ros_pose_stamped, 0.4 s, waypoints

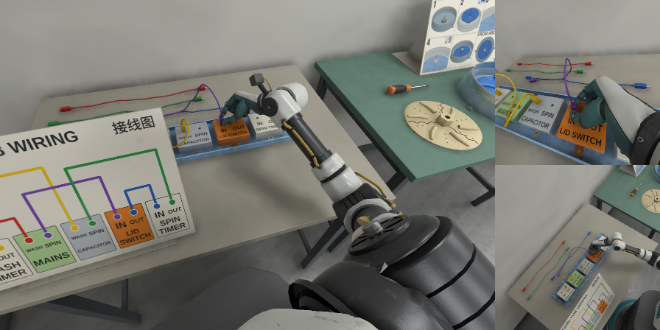R 568 -311 64, 22 70 -68, 95 -31 -1, 7, tips 15 33 124, 16 63 126, 7 45 62, -10 43 56, -22 41 51. Base. Camera 83 -48 557, 48 -36 -80, -56 -83 3
pose: {position: {x: 0.5680, y: -0.3106, z: 0.0638}, orientation: {x: -0.741, y: -0.538, z: -0.323, w: 0.241}}
gripper: {position: 0.0068}
thumb: {thumb_x: 0.0147, thumb_y: 0.0326, thumb_z: 0.1235}
index: {index_x: 0.0155, index_y: 0.0633, index_z: 0.1258}
middle: {middle_x: 0.0067, middle_y: 0.0454, middle_z: 0.0624}
ring: {ring_x: -0.0097, ring_y: 0.0432, ring_z: 0.0564}
little: {little_x: -0.0219, little_y: 0.0414, little_z: 0.0513}
base: {forward: 0.0000, left: 0.0000, turn_left: 0.000}

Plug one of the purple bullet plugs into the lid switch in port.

pose: {position: {x: 0.5833, y: -0.3588, z: 0.1128}, orientation: {x: -0.751, y: -0.521, z: -0.345, w: 0.215}}
gripper: {position: 0.0117}
thumb: {thumb_x: 0.0146, thumb_y: 0.0277, thumb_z: 0.1245}
index: {index_x: 0.0155, index_y: 0.0653, index_z: 0.1249}
middle: {middle_x: 0.0067, middle_y: 0.0428, middle_z: 0.0713}
ring: {ring_x: -0.0097, ring_y: 0.0400, ring_z: 0.0646}
little: {little_x: -0.0209, little_y: 0.0392, little_z: 0.0580}
base: {forward: 0.0001, left: 0.0000, turn_left: 0.000}
